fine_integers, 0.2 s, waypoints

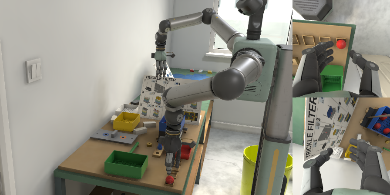R 573 -339 331, -1 -1 -100, -45 89 0, 44, tips 0 -32 145, 23 30 147, 0 30 147, -23 30 147. L 333 402 99, 0 -1 -100, 0 100 -1, 42, tips 0 30 145, 23 -28 147, 0 -29 147, -23 -28 146. Base. Camera 151 1503 739, 25 -92 -29, -96 -28 4
57292,-33860,33104,7196,-30473,79,4394,0,-3175,14505,2303,2989,14653,0,2990,14653,-2303,2990,14654,33303,40201,9897,-25,-31392,81,4158,0,3023,14492,2303,-2810,14668,0,-2905,14709,-2303,-2822,14623,0,0,0

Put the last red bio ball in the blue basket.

57392,-33889,33039,7196,-30465,61,4442,0,-3135,14481,2303,3039,14663,0,3039,14663,-2303,3040,14663,33209,40510,8496,-20,-31391,-2,4210,0,3012,14499,2303,-2824,14664,0,-2918,14704,-2303,-2789,14613,11,12,4
